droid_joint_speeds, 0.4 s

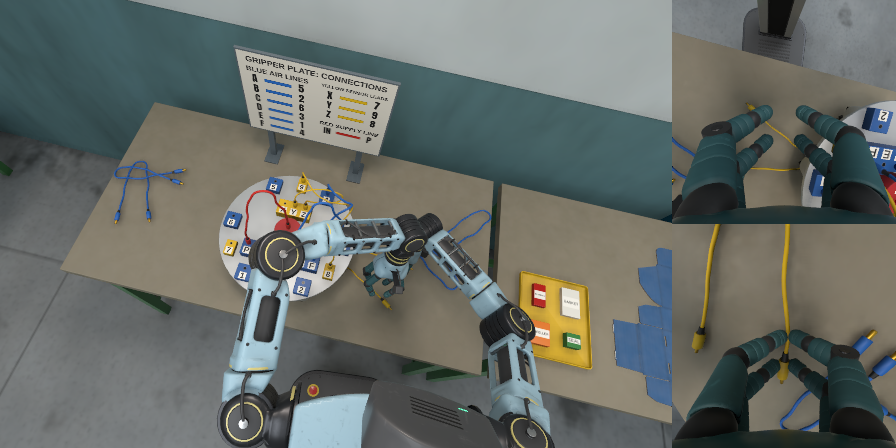R joints 60 18 -68 66 66 -89 56, 527 -83 822, -9 9 -99, 97 -22 -11, 0, tips 18 -4 131, 19 12 130, -19 11 130, -19 -11 130. L joints 105 6 -111 82 123 -86 -15, 396 -5 965, -31 11 -94, -9 98 15, 23, tips 19 20 131, 19 -19 131, -19 -20 131, -19 20 131. Torso joints 705. Base. Camera 110 141 1939, 42 -1 -91, 13 -99 7

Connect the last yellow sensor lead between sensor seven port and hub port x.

[0.00, 0.00, 0.08, -0.09, 0.12, -0.04, -0.06, 1.00, 0.000, 0.000, 0.000, 0.000, 0.000, 0.000, 0.000, 0.000, 0.000, 0.000, 0.000, 0.000, 0.00, -0.14, -0.01, 0.10, -0.37, -0.04, -1.00, 0.79, 0.000, 0.000, 0.000, 0.000, 0.000, 0.000, 0.000, 0.000, 0.000, 0.000, 0.000, 0.000, 0.003, 0.000, 0.000, 0.000]
